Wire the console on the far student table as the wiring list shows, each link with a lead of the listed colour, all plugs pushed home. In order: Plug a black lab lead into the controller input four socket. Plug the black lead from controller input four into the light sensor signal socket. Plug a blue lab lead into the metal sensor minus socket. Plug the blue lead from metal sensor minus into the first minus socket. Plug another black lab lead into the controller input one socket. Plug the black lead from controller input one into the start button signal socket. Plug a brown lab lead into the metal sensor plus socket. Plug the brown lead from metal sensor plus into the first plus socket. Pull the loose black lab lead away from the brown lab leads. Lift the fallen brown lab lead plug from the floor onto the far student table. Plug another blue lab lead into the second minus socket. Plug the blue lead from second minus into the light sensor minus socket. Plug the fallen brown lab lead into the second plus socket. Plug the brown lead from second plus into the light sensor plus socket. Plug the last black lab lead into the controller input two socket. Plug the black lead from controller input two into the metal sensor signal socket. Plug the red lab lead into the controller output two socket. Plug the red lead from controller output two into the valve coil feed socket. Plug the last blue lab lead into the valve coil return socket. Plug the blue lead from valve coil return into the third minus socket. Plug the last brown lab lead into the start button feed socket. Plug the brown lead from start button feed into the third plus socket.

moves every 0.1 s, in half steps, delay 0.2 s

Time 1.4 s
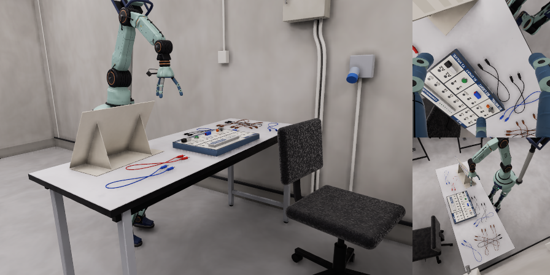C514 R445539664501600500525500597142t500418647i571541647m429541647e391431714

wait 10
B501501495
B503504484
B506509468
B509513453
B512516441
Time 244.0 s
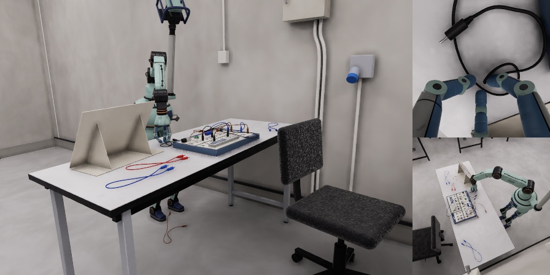C514 R437604660501600500493500400019t500483647i515509647m485508647e426492731

R500490500
R500480500
R500470500
R501460503
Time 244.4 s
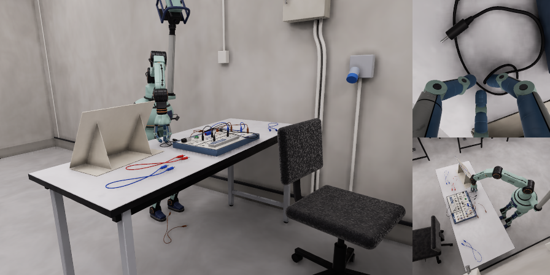C514 R437602660501600500493500400019t500483647i515509647m485508647e426491731

R503450508
R504442513
R507438517
R507448517
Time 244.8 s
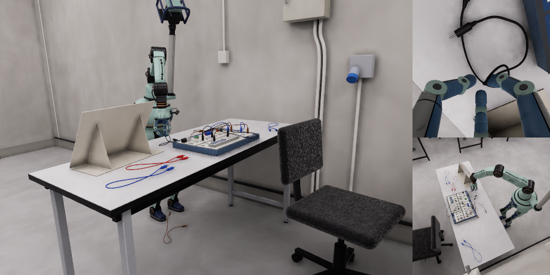C514 R438592662501600500493500400019t500483647i515509647m485508647e425485733

R504472509
hold
hold
hold
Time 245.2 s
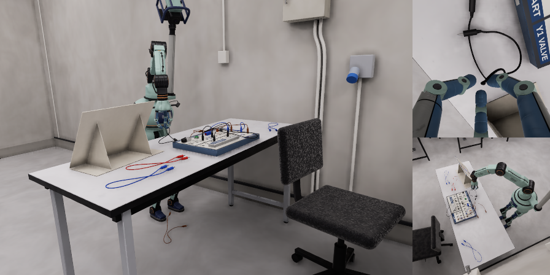C514 R439584664501600500493500400019t500483647i515509647m485508647e426476737

hold
hold
hold
hold
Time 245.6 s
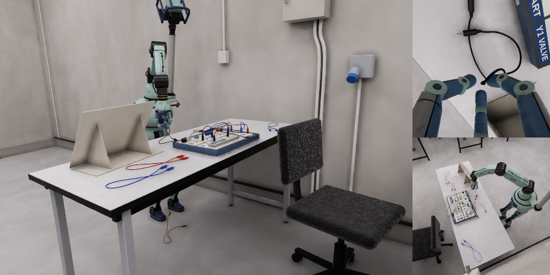C514 R439584664501600500493500400019t500483647i515509647m485508647e426476737

hold
hold
hold
hold
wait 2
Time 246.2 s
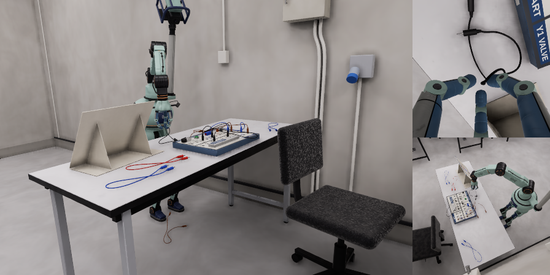C514 R439584664501600500493500400019t500483647i515509647m485508647e426476737

hold
hold
hold
hold
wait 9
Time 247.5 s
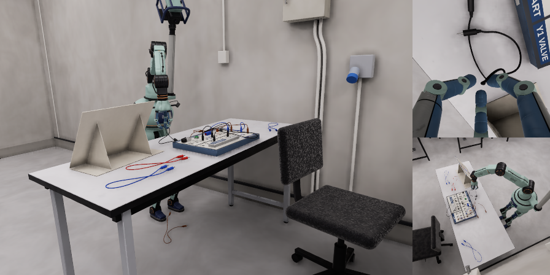C514 R439584664501600500493500400019t500483647i515509647m485508647e426476737

hold
hold
hold
hold
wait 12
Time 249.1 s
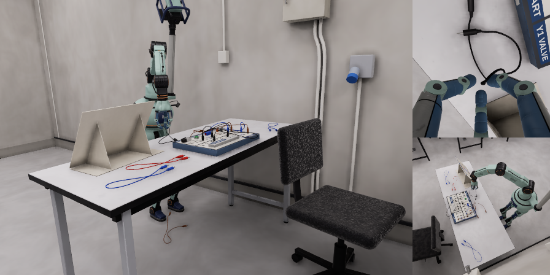C514 R439584664501600500493500400019t500483647i515509647m485508647e426476737

hold
hold
hold
hold
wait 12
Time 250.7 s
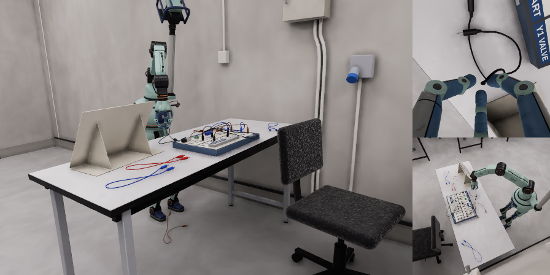C514 R439584664501600500493500400019t500483647i515509647m485508647e426476737

hold
hold
hold
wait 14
R500508500t500491500i508504500m492505500
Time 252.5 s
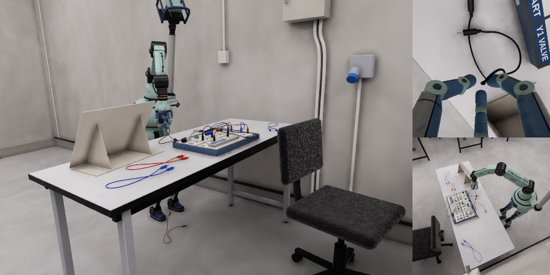C514 R439584664501600500493500400019t500483647i515509647m485508647e426476737

R501516498t500479500i519510500m482511500
R501518498t500477500i520511500m480512500
R503518499
R503518499
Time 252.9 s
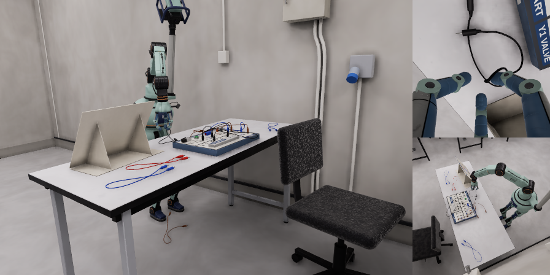C514 R439586664501600500493500400033t500475647i521512647m479512647e426477736

R501520498
R501518498
R503518499
R503518499
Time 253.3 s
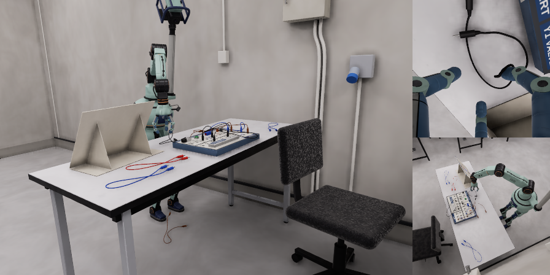C514 R439590664500600500493501400066t500459647i535520647m464521647e426480735

R500518500
R500518500
R501518498
hold
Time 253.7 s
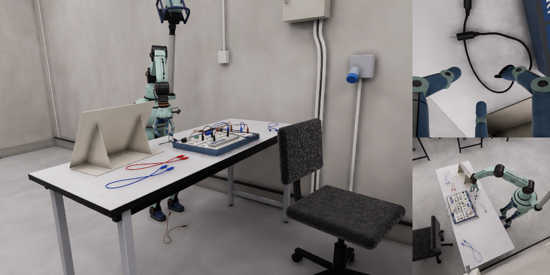C514 R439594664500600500493500400067t500458647i536520647m464521647e427483734

hold
hold
hold
hold
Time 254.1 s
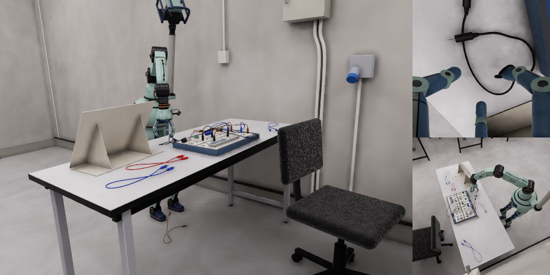C514 R440596663501600500493500400067t500458647i536520647m464521647e427484734

hold
hold
hold
hold
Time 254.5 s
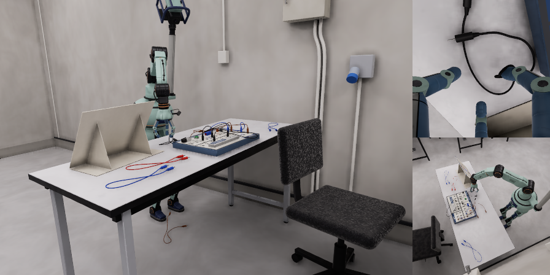C514 R440596663501600500493500400067t500458647i536520647m464521647e427484734

hold
hold
hold
hold
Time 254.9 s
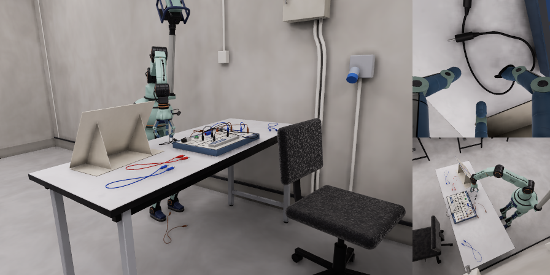C514 R439596663501600500493500400067t500458647i536520647m464521647e427484734

hold
hold
hold
hold
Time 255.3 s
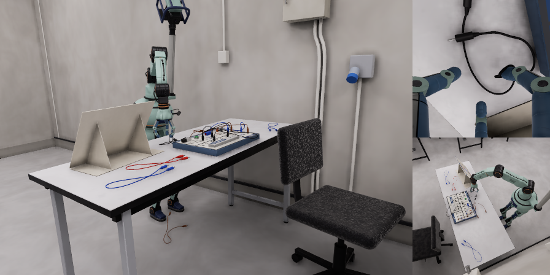C514 R439596663501600500493500400067t500458647i536520647m464521647e427484734

hold
hold
hold
hold
hold
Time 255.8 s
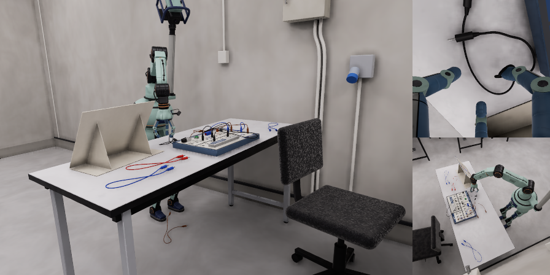C514 R439596663501600500493500400067t500458647i536520647m464521647e427484734

hold
hold
hold
hold
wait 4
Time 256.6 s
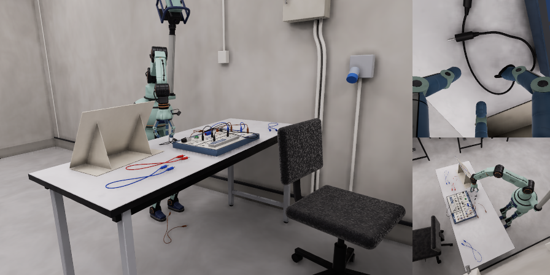C514 R439596663501600500493500400067t500458647i536520647m464521647e427484734

hold
hold
hold
hold
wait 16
